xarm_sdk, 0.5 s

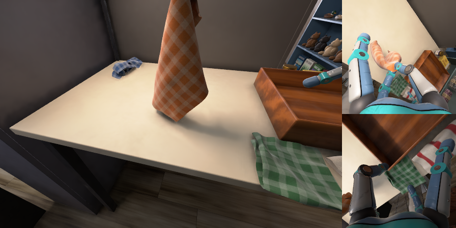R 416 -248 164, 26 0 -97, -97 0 -26, 60, tips 0 -36 123, 92 0 112, 0 37 123, -96 0 109. L 491 73 322, 50 0 -86, 86 2 50, 0, tips 0 -4 122, 76 0 122, 0 -12 126, -75 0 122. Base. Head 14 40. Camera 159 21 280, 74 19 -65, 25 -97 0
right.set_servo_cartesian([416.0, -247.5, 163.9, -165.0, 0.0, -89.8])
right.set_gripper_position(403)
right.move_thumb(0.0, -36.5, 122.9)
right.move_index(92.1, 0.0, 112.2)
right.move_middle(0.0, 36.8, 122.9)
right.move_ring(-95.9, 0.0, 108.9)
left.set_servo_cartesian([491.1, 73.5, 322.0, 149.9, 0.6, 90.9])
left.set_gripper_position(0)
left.move_thumb(0.0, -4.0, 121.5)
left.move_index(75.7, 0.0, 121.8)
left.move_middle(0.0, -11.9, 125.5)
left.move_ring(-75.0, 0.0, 121.7)
base.move(0.0, 0.0, 0.0)
head.move(14.2, 40.2)

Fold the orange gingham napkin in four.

right.set_servo_cartesian([416.0, -247.5, 163.8, -165.1, 0.0, -89.8])
right.set_gripper_position(404)
right.move_thumb(0.0, -36.6, 122.9)
right.move_index(96.0, 0.0, 108.2)
right.move_middle(0.0, 36.9, 122.8)
right.move_ring(-96.9, 0.0, 108.3)
left.set_servo_cartesian([489.4, 95.7, 390.4, 142.7, 0.7, 90.8])
left.move_thumb(0.0, -15.2, 113.9)
left.move_index(75.4, 0.0, 121.9)
left.move_middle(0.0, 14.0, 109.2)
left.move_ring(-74.8, 0.0, 121.8)
head.move(14.2, 40.1)
